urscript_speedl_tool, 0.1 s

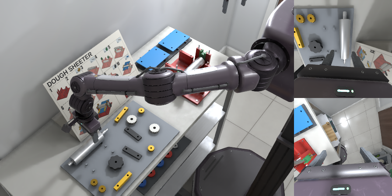R 430 989 1391, 1 100 0, 86 -1 51, 110. L -225 1102 714, 1 100 1, -70 0 71, 56. Base. Camera 1206, 0 77 63, 100 0 0

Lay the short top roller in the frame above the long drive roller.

speedl(in_tool([0.003, -0.001, 0.001, 0.00, 0.00, 0.00]), a=5) # right
rq_move(0) # right
speedl(in_tool([0.105, 0.011, 0.078, 0.02, -0.02, -0.18]), a=5) # left
rq_move(126) # left
set_base([0.000, 0.000, 0.00])
